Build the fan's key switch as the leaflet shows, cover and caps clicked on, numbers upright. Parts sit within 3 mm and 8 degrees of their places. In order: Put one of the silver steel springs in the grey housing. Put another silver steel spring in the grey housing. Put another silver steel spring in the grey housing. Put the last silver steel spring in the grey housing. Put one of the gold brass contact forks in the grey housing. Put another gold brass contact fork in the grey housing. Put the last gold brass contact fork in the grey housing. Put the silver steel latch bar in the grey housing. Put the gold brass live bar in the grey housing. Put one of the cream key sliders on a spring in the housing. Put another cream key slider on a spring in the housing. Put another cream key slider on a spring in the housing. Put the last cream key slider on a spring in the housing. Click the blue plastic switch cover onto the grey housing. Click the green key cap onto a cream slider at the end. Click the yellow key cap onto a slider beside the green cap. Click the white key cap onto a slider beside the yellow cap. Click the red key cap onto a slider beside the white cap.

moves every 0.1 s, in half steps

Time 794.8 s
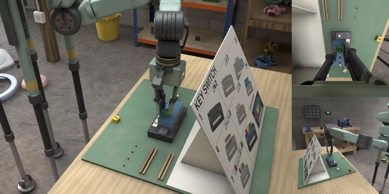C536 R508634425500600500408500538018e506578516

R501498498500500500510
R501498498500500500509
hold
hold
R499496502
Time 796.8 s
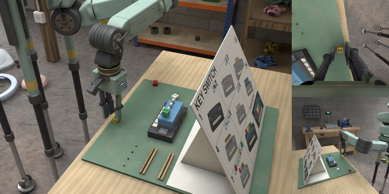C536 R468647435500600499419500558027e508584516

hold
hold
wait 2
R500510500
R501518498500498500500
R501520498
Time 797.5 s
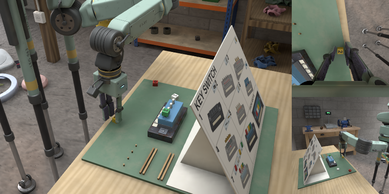C536 R469650434500600499418500557027e508585516

R500514500
hold
R500502500
hold
R500500500500500500473
hold
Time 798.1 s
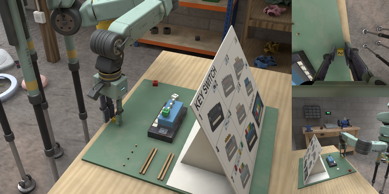C536 R469651434500600499418500557027e508586516

hold
hold
hold
hold
hold
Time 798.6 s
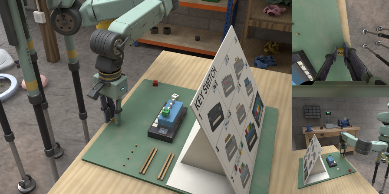C536 R469651435500600499418500557018e508586516

hold
hold
hold
R500490500
R502476501500498500500
R504444499500490500500
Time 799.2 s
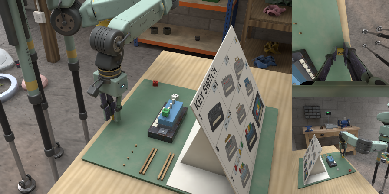C536 R469648435500600499417500556018e508585516

R511416499500478500500
R521406498502452501500
R534414498502424501500e488460511
R542442498500404500500e495482511
R547472498500394500500e495484515
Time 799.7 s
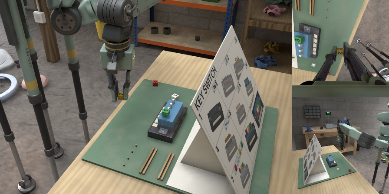C536 R476628434500600499400500502018e506576519

R547494498500392500500e501502511
R547498498500392500500e501502509
R547500498501392498500e498494508
R548500500501392498500e501502504
R546502500500394500500e502506507
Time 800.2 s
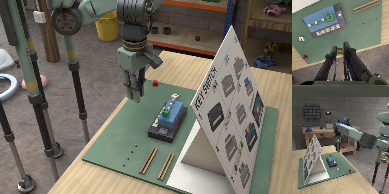C536 R487628434500600500433500425018e505575522

R549502498500392500500e498492508
R549500498500392500500e499496504
R547498498501392498500e501504502
R547502498500392500500e499498502
R547502498500392500500e496488501
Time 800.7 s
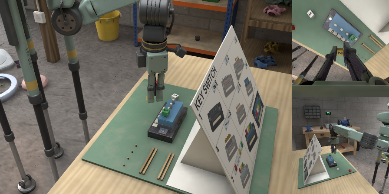C536 R499628433500600500522500402018e506575523

R547498498501392498500e502506501
R544500499501398498500e502508499
R538502499500410500500e498496499
R532504499498424499500e496488501
R519512500499454498500
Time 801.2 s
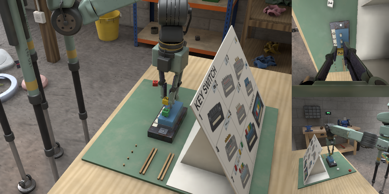C536 R510628433500600500588500452018e505574523

R511520499501478498500
R502516499500492500500
hold
hold
hold
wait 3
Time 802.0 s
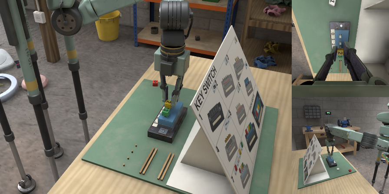C536 R511631433500600500592500461018e505575523

R499502502
R499504502
hold
R501504498
R501508498
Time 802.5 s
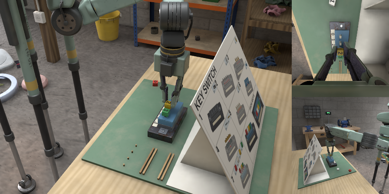C536 R511632433500600500592500461018e505575523

R500510500
R500510500
R500508500
hold
hold
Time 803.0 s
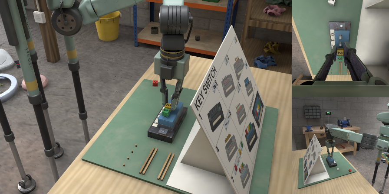C536 R511634433500600500592500461018e506576523

hold
R500506500
R500512500
R500514500
R500516500
R500518500
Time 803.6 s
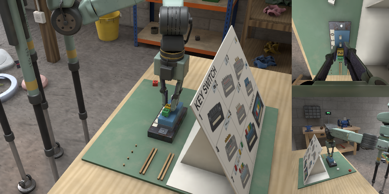C536 R511634433500600500592500461018e506576523

hold
hold
R500508500
R500500500
R500498500
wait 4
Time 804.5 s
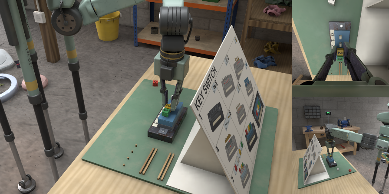C536 R511634433500600500592500461018e506576523

R500498500500500500510
R500498500500500500509
hold
hold
hold
hold
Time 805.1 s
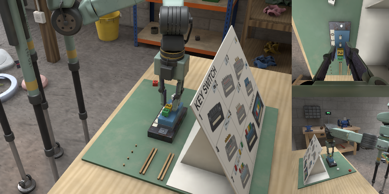C536 R511634433500600500592500462027e506576523

R500494500
R500482500
R503474509500502500500
R507476525500508500500
R514486557500516500500
